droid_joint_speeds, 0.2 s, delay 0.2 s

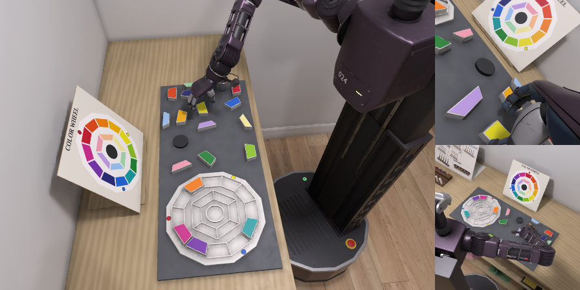R joints 48 82 -87 118 22 -40 74, 398 -326 58, 0 1 -100, 100 -5 0, 45, tips 13 11 105, 20 68 105, 5 68 105, -8 34 55, -18 33 49. Torso joints 735. Base. Camera 661 407 893, -23 -54 -81, -91 41 -2

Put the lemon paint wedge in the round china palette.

[0.00, 0.00, 0.00, 0.00, 0.00, 0.00, 0.00, 0.44, 0.000, 0.000, 0.000, 0.000, 0.000, 0.000, 0.000, 0.000, 0.000, 0.000, 0.000, 0.000, 0.000, 0.000, 0.000, 0.000, 0.000, 0.000, 0.00]
